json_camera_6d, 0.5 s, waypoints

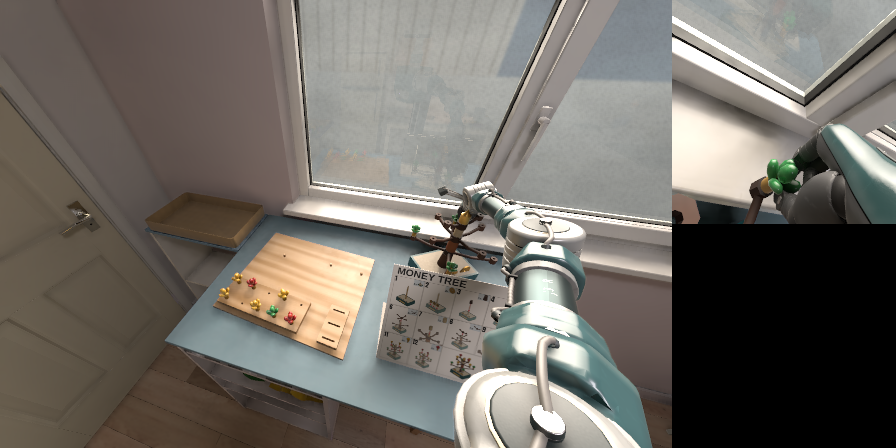R 476 1 867, 2 76 65, 55 -55 63, 0, tips 13 44 121, 17 51 120, 7 45 63, -10 43 56, -22 42 51. Base. Head -30 40. Camera 1615, 0 -77 -64
{"arm": {"position": [0.476, 0.001, 0.867], "rotation": [-0.835, -0.339, 0.433, 0.549, -0.550, 0.629], "gripper": 0.000, "thumb": [0.013, 0.044, 0.121], "index": [0.017, 0.051, 0.120], "middle": [0.007, 0.045, 0.063], "ring": [-0.010, 0.043, 0.056], "little": [-0.022, 0.042, 0.051]}, "base": [0.000, 0.000, 0.000], "head": [-0.524, 0.697]}

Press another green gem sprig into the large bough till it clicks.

{"arm": {"position": [0.473, 0.002, 0.870], "rotation": [-0.840, -0.323, 0.436, 0.542, -0.542, 0.643], "gripper": 0.034, "thumb": [0.015, 0.016, 0.124], "index": [0.015, 0.084, 0.125], "middle": [0.006, 0.043, 0.075], "ring": [-0.010, 0.041, 0.064], "little": [-0.021, 0.039, 0.057]}, "base": [0.000, 0.000, 0.000], "head": [-0.523, 0.697]}
